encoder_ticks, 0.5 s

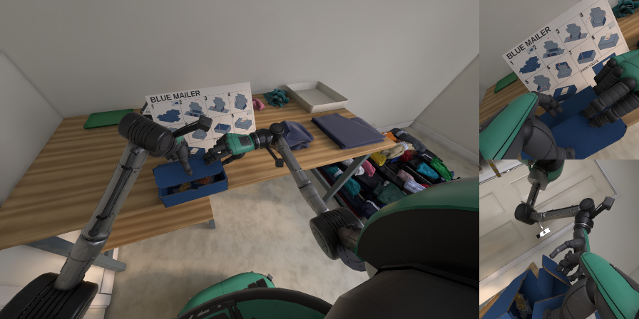R joints 24 16 -3 85 101 -91 -96, 476 -90 925, 19 74 -65, -28 67 68, 68, tips 15 5 124, 24 88 125, 6 88 125, -9 41 64, -21 39 58. L joints 37 10 -39 114 11 -101 47, 474 -1 955, -4 -14 -99, -100 0 4, 62, tips 15 -8 125, 24 -85 125, 6 -86 125, -10 -40 66, -21 -39 59. Torso joints 275. Base. Head -20 42. Camera 117 -29 1328, 63 -25 -74, -34 -94 3
2324,2234,2015,3012,3195,1014,950,68,15,5,124,24,88,125,6,88,125,-9,41,64,-21,39,58,2474,2161,1604,3346,2173,896,2586,62,15,-8,125,24,-85,125,6,-86,125,-10,-40,66,-21,-39,59,275,0,0,2048,1819,2531

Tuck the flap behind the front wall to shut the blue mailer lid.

2324,2234,2014,3009,3194,1014,948,65,16,6,124,24,86,125,6,86,125,-9,41,64,-21,39,58,2479,2195,1569,3337,2179,940,2623,62,15,-8,125,24,-85,125,7,-86,125,-10,-40,66,-21,-39,59,276,0,0,2048,1819,2531
